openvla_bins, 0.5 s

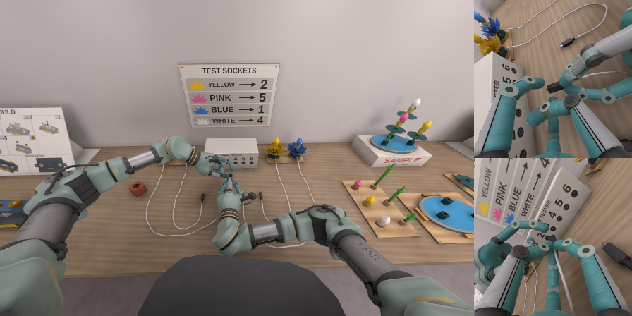R -27 95 659, -1 -59 81, 0 81 59, 2, tips 0 -6 145, 8 5 145, -9 6 146. L -37 70 676, 76 44 47, 7 67 -74, 36, tips 0 -28 102, 22 -12 147, -21 -12 147. Base. Head 5 42. Camera 1438, 0 -74 -67

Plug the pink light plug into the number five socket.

128 128 128 128 128 128 0 128 126 129 130 130 130 126 128 129 108 120 116 127 125 132 64 128 128 128 128 128 128 128 128 128 128 128 128 128 128
